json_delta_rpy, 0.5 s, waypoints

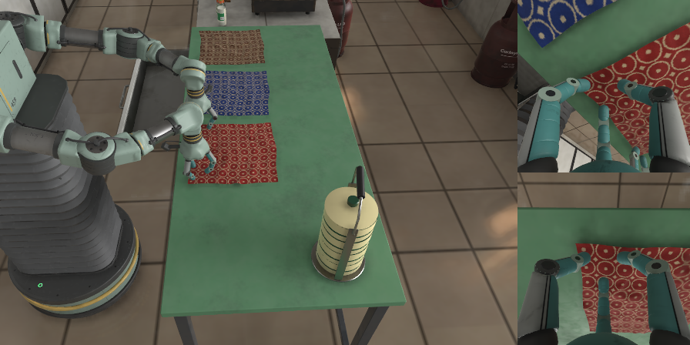R 626 -103 826, 0 0 -100, 50 87 0, 46, tips 0 -31 146, 27 15 147, -26 15 146. L 625 121 826, 0 0 -100, 100 0 0, 47, tips 0 32 146, 27 -16 147, -27 -16 146. Base. Camera 771 -1046 1847, 4 67 -74, 100 -5 1

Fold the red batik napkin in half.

{"right": {"position": {"x": 0.2, "y": -0.1, "z": -12.0}, "thumb": {"thumb_x": 0.0, "thumb_y": -0.2, "thumb_z": 0.1}, "index": {"index_x": -0.2, "index_y": 0.3, "index_z": -0.8}, "middle": {"middle_x": -0.3, "middle_y": 0.3, "middle_z": 0.1}}, "left": {"position": {"x": 0.8, "y": 0.2, "z": -12.4}, "rotation": {"roll": 0.0, "pitch": -0.1, "yaw": 0.0}, "thumb": {"thumb_x": 0.0, "thumb_y": 0.7, "thumb_z": -0.3}, "index": {"index_x": -0.1, "index_y": 0.0, "index_z": 0.0}, "middle": {"middle_x": 0.1, "middle_y": 0.0, "middle_z": 0.0}}, "base": {"forward": 0.0, "left": 0.1, "turn_left": 0.0}}
